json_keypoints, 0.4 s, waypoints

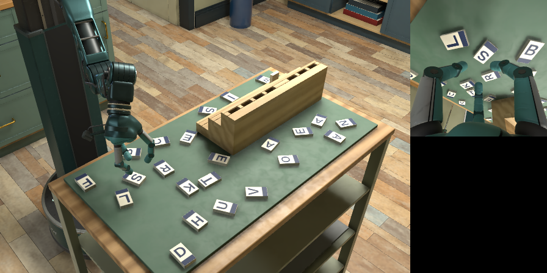R 626 -191 945, 15 12 -98, -43 90 4, 51, tips 0 -33 153, 30 17 152, -29 17 153. Base. Camera 1410 -696 1776, -55 55 -63, 70 71 0
{"arm": {"points": [607.9, -205.2, 1062.4, 641.0, -223.2, 943.1, 610.5, -159.6, 945.9], "thumb": [0.0, -33.3, 152.6], "index": [29.5, 17.0, 152.1], "middle": [-29.0, 16.7, 152.7]}, "base": [0.0, 0.0, 0.000]}

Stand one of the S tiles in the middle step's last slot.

{"arm": {"points": [651.3, -180.5, 1046.5, 647.9, -212.6, 925.6, 599.9, -161.6, 934.0], "thumb": [0.0, -33.2, 152.6], "index": [28.8, 16.9, 152.0], "middle": [-28.6, 16.4, 152.2]}}
